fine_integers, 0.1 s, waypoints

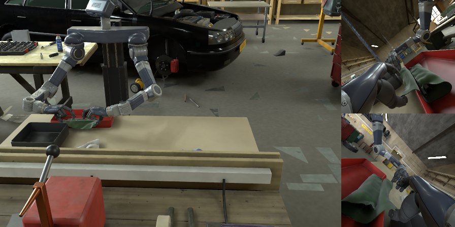R 512 -154 892, 9 61 -79, -2 79 61, 60, tips 15 9 124, 24 84 125, 6 84 125, -10 40 66, -21 39 60. L 511 -27 889, -5 -61 -79, 6 79 -61, 60, tips 15 -9 124, 24 -84 125, 6 -84 125, -10 -40 66, -22 -39 59. Base. Camera 2220 527 1744, -90 -5 -43, -5 100 -1
51158,-15427,89172,242,28832,9898,5984,1494,944,12420,2411,8438,12531,646,8418,12515,-952,3999,6576,-2128,3917,5951,51092,-2688,88925,-1168,-29402,10102,5999,1508,-938,12444,2387,-8428,12531,648,-8446,12524,-976,-4002,6604,-2160,-3917,5924,0,0,0

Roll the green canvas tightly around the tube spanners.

51222,-15512,89366,330,28824,9893,5984,1503,973,12411,2409,8458,12531,643,8432,12514,-955,3990,6574,-2109,3867,5971,51099,-2687,89117,-1141,-29414,10099,6062,1519,-881,12435,2385,-8448,12531,645,-8459,12523,-976,-4016,6567,-2141,-3916,5921,-64,-9,-1
